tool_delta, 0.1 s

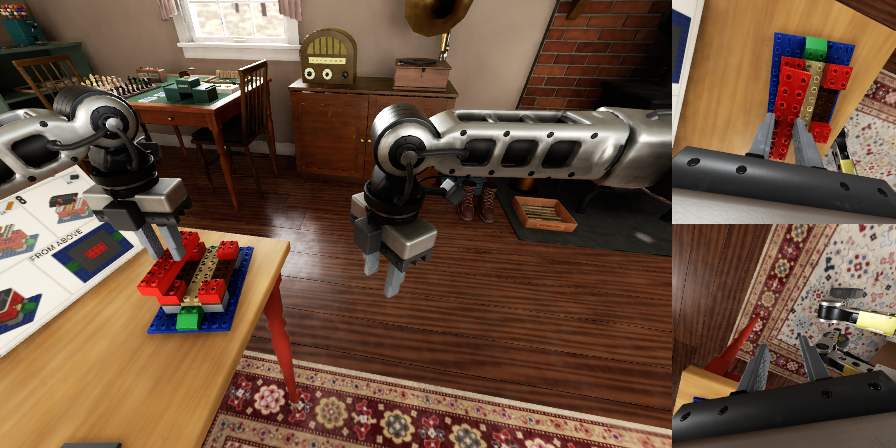R 67 316 276, 0 100 0, 51 0 -86, 38. L -270 306 322, 0 100 0, 100 0 -6, 25. Base. Camera 404, 0 62 79, 100 0 0

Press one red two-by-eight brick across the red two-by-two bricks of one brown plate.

R500500500 L511501507500500490491 B500500500
